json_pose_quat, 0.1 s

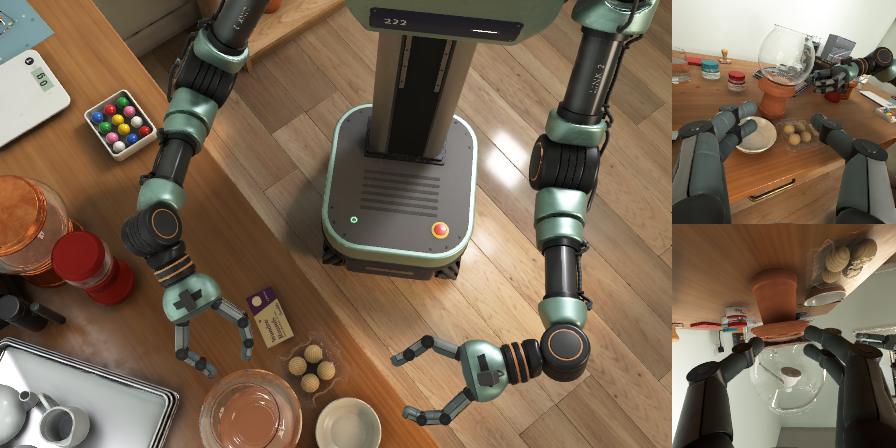R 641 -276 128, 70 56 -44, -59 80 9, 44, tips 0 -31 145, 12 30 146, -12 30 146. L 650 8 164, 30 -94 -18, -92 -34 20, 60, tips 0 39 146, 12 -38 147, -12 -38 146. Camera 771 -81 1162, -34 -5 -94, -13 99 0
{"right": {"position": [0.641, -0.276, 0.128], "rotation": [0.488, -0.239, 0.815, 0.201], "gripper": 0.044, "thumb": [0.000, -0.031, 0.145], "index": [0.012, 0.030, 0.146], "middle": [-0.012, 0.030, 0.146]}, "left": {"position": [0.650, 0.008, 0.164], "rotation": [0.427, 0.666, -0.386, 0.474], "gripper": 0.060, "thumb": [0.000, 0.039, 0.146], "index": [0.012, -0.038, 0.147], "middle": [-0.012, -0.038, 0.146]}}

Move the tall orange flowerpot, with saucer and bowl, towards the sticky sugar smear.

{"right": {"position": [0.648, -0.275, 0.096], "rotation": [0.521, -0.257, 0.793, 0.183], "index": [0.012, 0.029, 0.146]}}
